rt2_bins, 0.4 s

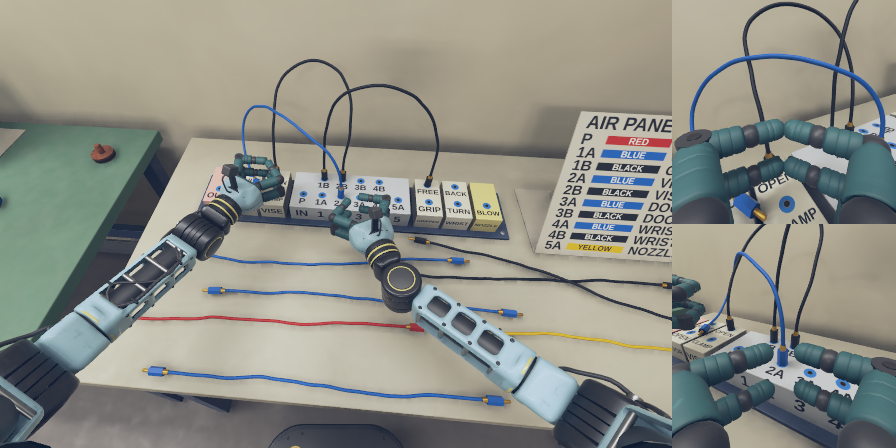R 569 -33 109, 93 34 -8, 35 -94 4, 15, tips 19 -16 109, 19 16 109, -19 16 109, -19 -16 109. L 646 139 138, 87 -50 -2, -50 -86 -8, 0, tips 19 7 108, 19 -7 109, -19 -7 108, -19 7 108. Base. Head 0 54. Camera 127 0 644, 58 0 -81, 0 -100 0

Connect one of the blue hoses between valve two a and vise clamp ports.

0 128 128 128 128 128 128 220 128 128 128 128 128 128 128 128 128 128 128 128 126 140 123 134 180 131 210 128 136 129 128 120 129 128 121 129 128 136 129 128 128 128 128 128
